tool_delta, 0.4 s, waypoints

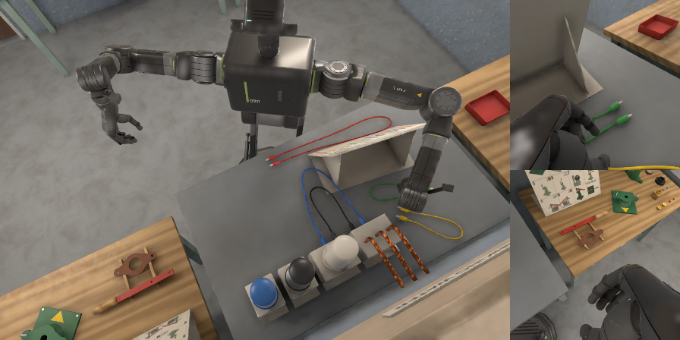R -454 886 549, 45 88 14, -52 39 -76, 28, tips 15 25 124, 21 69 125, 4 68 125, -12 69 122, -28 71 110. L 530 1117 393, 51 85 -14, 3 -18 -98, 15, tips 15 -25 124, 15 -68 125, 6 -43 74, -10 -40 65, -22 -39 59. Base. Camera 2089, -6 91 41, 100 6 0

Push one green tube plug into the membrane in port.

R500500500500500500501t500500500i500500500m500500500r500500500l500500500 L529404567532509487499t499500500i500500500m500500499r500500500l500500500 B500500500
